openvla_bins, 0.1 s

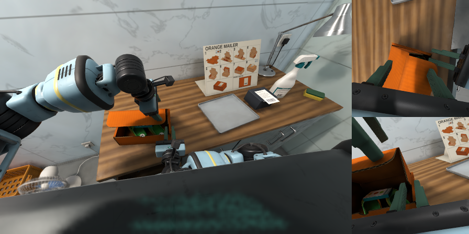R -28 57 530, -7 -69 72, 100 -5 5, 18. L -72 -33 483, 19 35 92, 12 92 -37, 78. Base. Head -8 50. Camera 574, 0 -64 -77

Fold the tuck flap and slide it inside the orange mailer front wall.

140 127 129 124 127 125 136 128 128 128 128 128 128 180 128 128 128 128 128
